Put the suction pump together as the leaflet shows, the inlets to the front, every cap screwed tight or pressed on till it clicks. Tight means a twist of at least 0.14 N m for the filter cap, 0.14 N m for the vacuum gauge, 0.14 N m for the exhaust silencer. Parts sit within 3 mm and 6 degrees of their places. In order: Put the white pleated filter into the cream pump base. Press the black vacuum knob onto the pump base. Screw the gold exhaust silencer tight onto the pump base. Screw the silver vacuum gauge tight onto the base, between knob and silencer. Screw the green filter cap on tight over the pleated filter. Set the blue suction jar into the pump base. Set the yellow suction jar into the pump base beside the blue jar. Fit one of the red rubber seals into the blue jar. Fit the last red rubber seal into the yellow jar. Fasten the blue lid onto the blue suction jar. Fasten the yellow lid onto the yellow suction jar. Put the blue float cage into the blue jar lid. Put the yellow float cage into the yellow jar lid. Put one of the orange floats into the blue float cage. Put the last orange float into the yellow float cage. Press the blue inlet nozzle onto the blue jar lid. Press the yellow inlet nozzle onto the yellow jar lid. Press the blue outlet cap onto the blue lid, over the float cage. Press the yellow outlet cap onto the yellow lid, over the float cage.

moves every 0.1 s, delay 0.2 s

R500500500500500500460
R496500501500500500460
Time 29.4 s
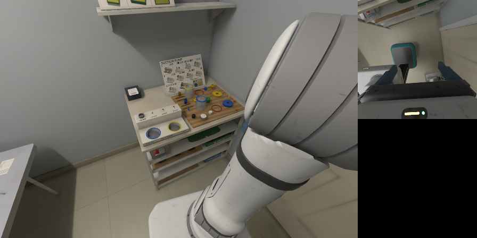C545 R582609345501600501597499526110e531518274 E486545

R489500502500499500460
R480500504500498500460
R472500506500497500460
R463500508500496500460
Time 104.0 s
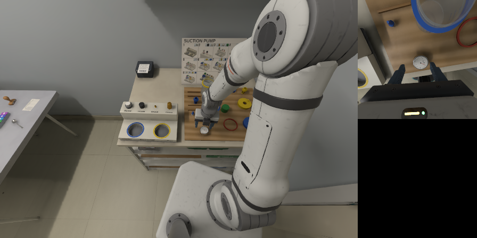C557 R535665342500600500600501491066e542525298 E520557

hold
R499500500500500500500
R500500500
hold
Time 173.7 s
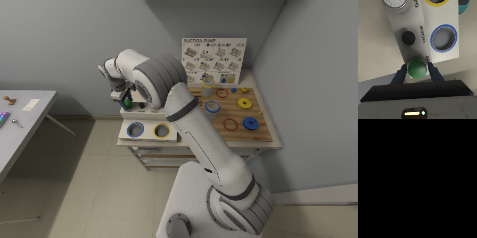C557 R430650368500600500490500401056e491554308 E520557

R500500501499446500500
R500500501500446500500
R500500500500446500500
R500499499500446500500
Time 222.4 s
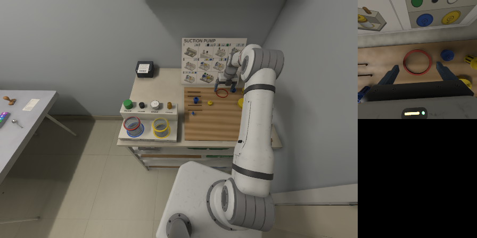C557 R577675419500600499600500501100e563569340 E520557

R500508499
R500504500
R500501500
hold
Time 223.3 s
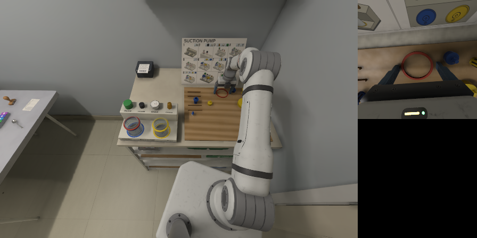C557 R577679419500600500600500501090e564571341 E520557

R500500500500500500490
R500500500500500500490
R500500500500500500490
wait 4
R500494500
R499486499
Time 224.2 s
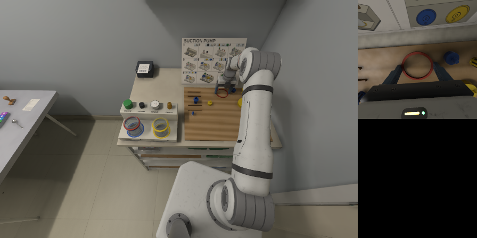C557 R577679419500600500600500501084e564571341 E520557

R495477496
R489472492
R481468485
R474466479
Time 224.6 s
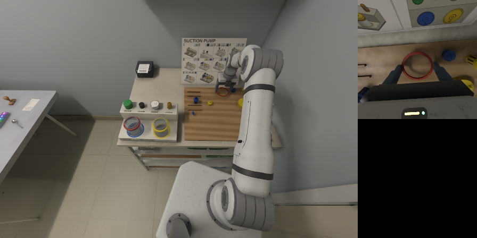C557 R576673418500600500600500501084e563567339 E520557

R470465476
R469465476
R468467475
R466469474
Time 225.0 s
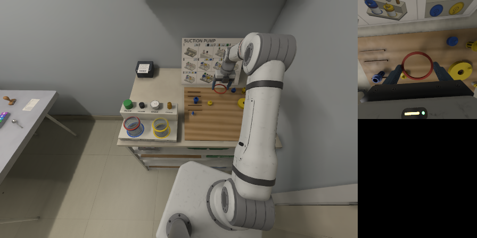C557 R565659410500600501600500501084e557552331 E520557

R464473472
R463477471
R462482470
R460485469
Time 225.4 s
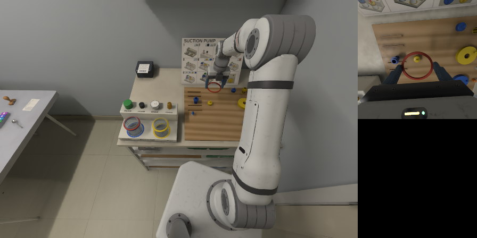C557 R551645398500600501600500501084e550539319 E520557

R459489468
R459492468
R459494468
R459496468
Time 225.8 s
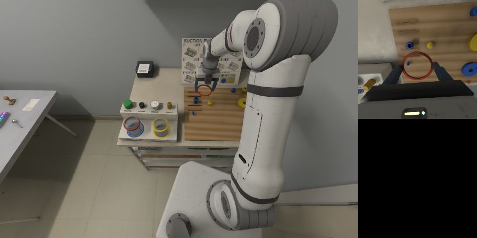C557 R531638383500600501600500501084e541529304 E520557

R459498468499501500500
R459500468
R459500468
R459500467
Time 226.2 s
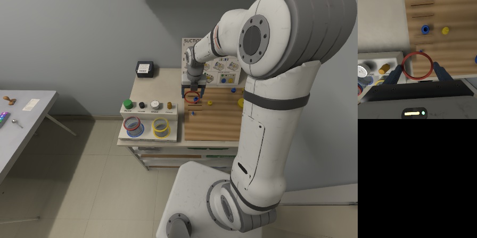C557 R513637369501600500600499500084e534525295 E520557

R459500467
R459501468
R460503469
R462504471
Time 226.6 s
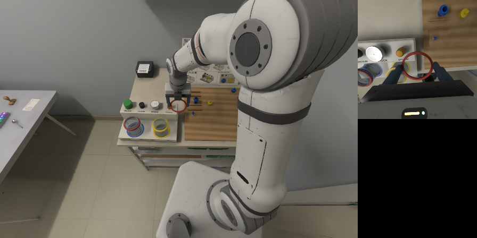C557 R498637356501600500600499500084e530523290 E520557

R468505475
R475507480
R483509487
R490508493
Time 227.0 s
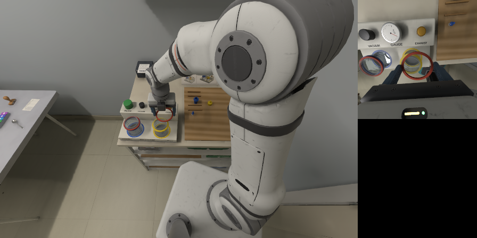C557 R482639343500600500600500500084e524523285 E520557

R496505497
hold
R500500500501500500500
hold
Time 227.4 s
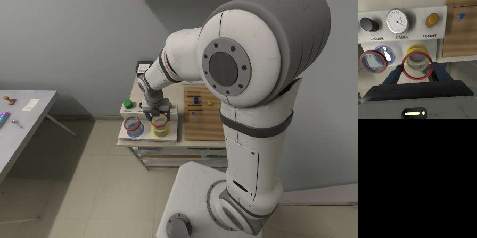C557 R476642339500600499600500500084e521523285 E520557

hold
hold
R501502500502500500500
R501504500504500500500
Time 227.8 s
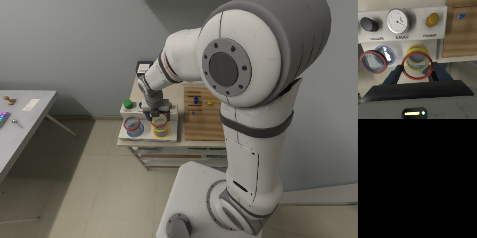C557 R476642339500600500600500500084e521523285 E520557

R500505499504500500500
R500505500504500500500
R500505500505500500500
R501505499505500500500
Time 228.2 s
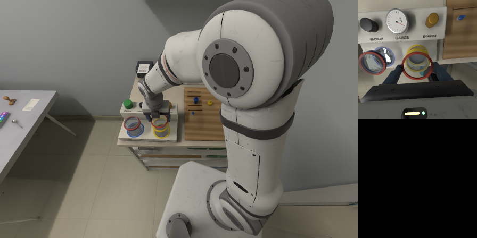C557 R476644339500600505600500500084e521523284 E520557

R500505499504500500500
R500505499504500500500
R500505499503500500500
R500504499502500500500
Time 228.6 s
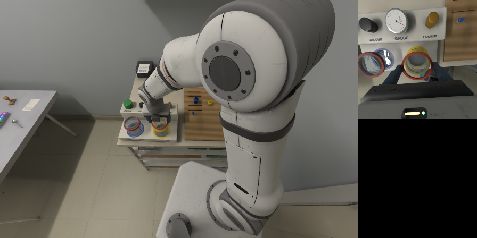C557 R476646339500599511600500500084e521523283 E520557

R500505500
R500505500
R500503501
R500501502
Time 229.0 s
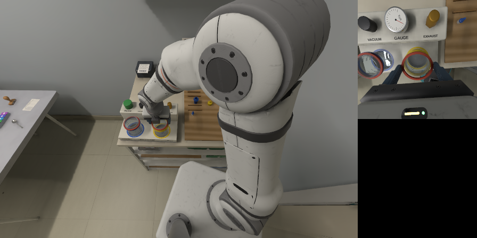C557 R476648339500599515600500500084e520523283 E520557

R500500503
R500500503
R500501503498500500500
R501502501495500500500
